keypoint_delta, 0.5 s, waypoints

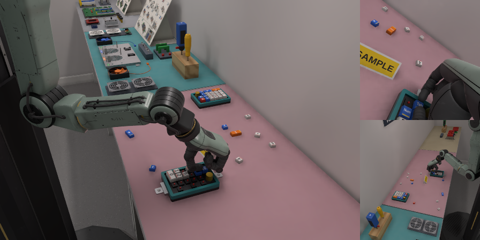R 69 577 628, -6 100 -2, 97 7 25, 5, tips 22 39 128, 24 71 131, 8 54 76, -13 52 68. Base. Camera 603, 0 54 84, 100 0 0

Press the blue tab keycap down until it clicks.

R490488498505503500538498509t500487502i498514500m500498509r500499506 B500500500
